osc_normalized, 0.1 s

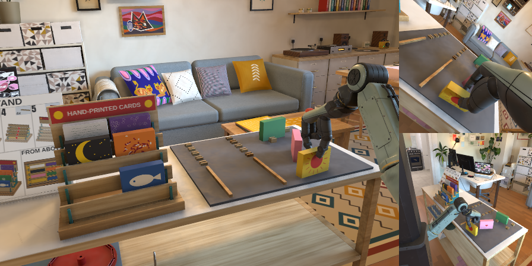R 194 -403 86, 0 0 -100, 48 -88 0, 7, tips 19 37 149, 21 74 150, 8 52 80, -13 50 71. Base. Camera 463 467 469, 8 -93 -35, -100 -7 -4

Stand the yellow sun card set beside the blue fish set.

[0.000, 0.000, 0.048, 0.000, 0.000, 0.000, 1.00, 0.000, 0.000, 0.000, 0.000, 0.000, 0.000, 0.000, 0.000, 0.000, 0.000, 0.000, 0.000, 0.000, 0.000, 0.000]
